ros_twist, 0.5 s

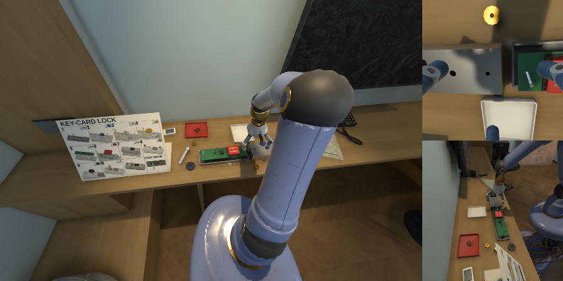R 452 -132 106, 2 -13 -99, 57 82 -10, 109, tips 0 -63 147, 54 31 147, -54 31 147. Camera 15 142 701, 62 -8 -78, -12 -99 0

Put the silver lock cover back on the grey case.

twist: {linear: {x: -0.002, y: -0.208, z: -0.014}, angular: {x: -0.24, y: 0.21, z: 0.87}}
gripper: {position: 0.110}
thumb: {thumb_x: 0.000, thumb_y: 0.000, thumb_z: 0.000}
index: {index_x: 0.000, index_y: 0.000, index_z: 0.000}
middle: {middle_x: 0.000, middle_y: 0.000, middle_z: 0.000}
